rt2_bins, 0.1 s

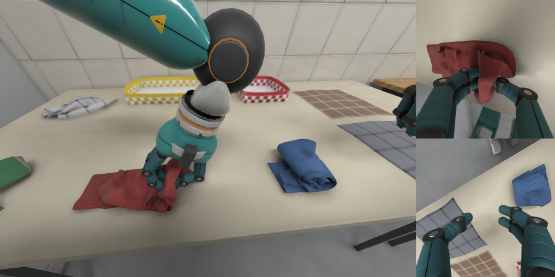R 367 -355 927, 0 -1 -100, 33 94 -1, 45, tips 0 -32 146, 12 30 147, -12 30 147. L 350 74 808, -2 40 -92, 4 -92 -40, 11, tips 0 13 143, 12 -15 145, -12 -15 146. Base. Head 0 40. Camera 193 0 1049, 77 0 -64, 0 -100 0

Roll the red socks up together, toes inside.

0 128 128 128 128 128 128 164 128 128 128 128 128 128 128 128 128 128 129 132 115 127 128 255 128 128 128 128 128 128 128 128 128 128 128 128 128 128
